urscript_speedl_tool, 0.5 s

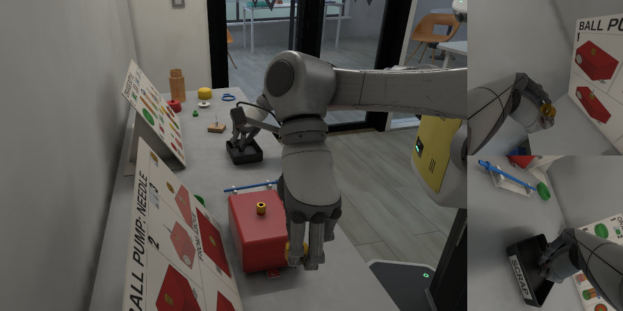R 16 511 995, -24 93 29, -76 0 -65, 1, tips 17 41 134, 26 57 135, 6 60 135, -11 47 60. L 79 342 346, 0 100 0, -9 0 100, 24, tips 15 -29 134, 26 -69 135, 7 -69 135, -11 -46 60. Base. Camera 546, -1 48 88, 100 3 0

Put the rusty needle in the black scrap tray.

speedl(in_tool([0.006, 0.001, -0.003, 0.00, 0.00, 0.00]), a=5) # right
rq_move(240) # right
set_thumb([0.001, -0.016, 0.003]) # right
set_index([0.001, 0.010, 0.002]) # right
set_middle([0.000, 0.015, 0.004]) # right
set_ring([0.000, 0.000, 0.000]) # right
speedl(in_tool([0.000, 0.000, 0.000, 0.00, 0.00, 0.00]), a=5) # left
rq_move(233) # left
set_thumb([0.000, 0.000, 0.000]) # left
set_index([0.000, 0.000, 0.000]) # left
set_middle([0.000, 0.000, 0.000]) # left
set_ring([0.000, 0.000, 0.000]) # left
set_base([0.000, 0.000, 0.000])
